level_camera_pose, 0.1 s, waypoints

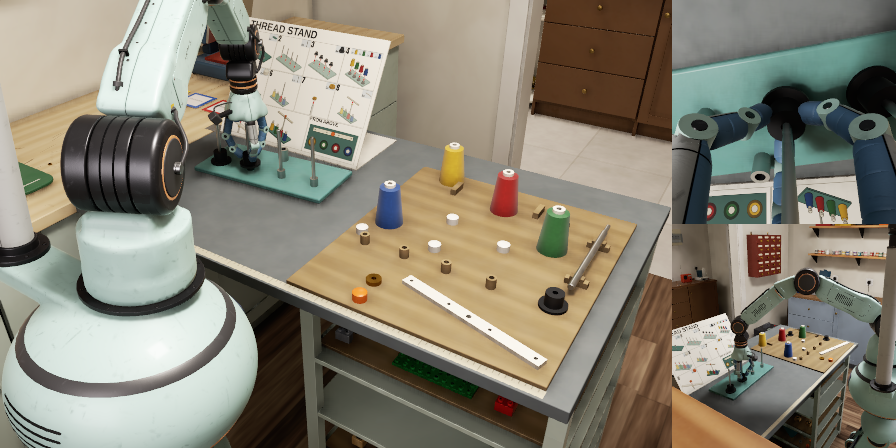R -208 648 1351, 0 100 2, -36 -2 93, 24, tips 0 -19 146, 19 11 146, -16 10 147. Base. Camera 707, -1 53 85, 100 2 0
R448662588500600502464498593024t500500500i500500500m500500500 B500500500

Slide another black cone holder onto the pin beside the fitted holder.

R448662588500600502464498593009t500512495i483491492m516492492
